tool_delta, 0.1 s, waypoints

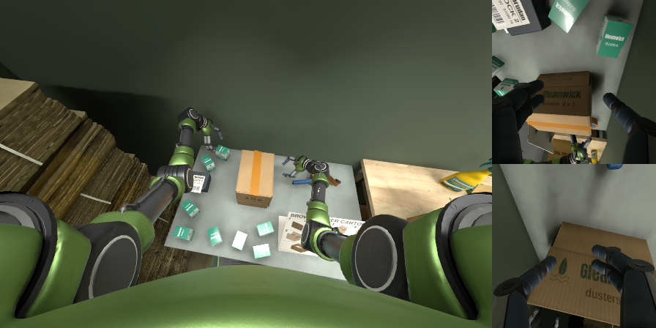R 245 881 471, -54 82 16, 7 24 -97, 50, tips 0 -34 146, 12 34 147, -12 32 147. L -168 779 584, 33 91 -26, 39 12 91, 85, tips 0 51 145, 12 -51 147, -12 -51 147. Base. Head 0 60. Camera 1041, 0 87 50, 100 0 0

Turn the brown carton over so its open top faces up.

R502504496500499500501t500500500i500500500m500500500 L494498500500501500499t500500501i500500500m500500500 B519528483 E500497
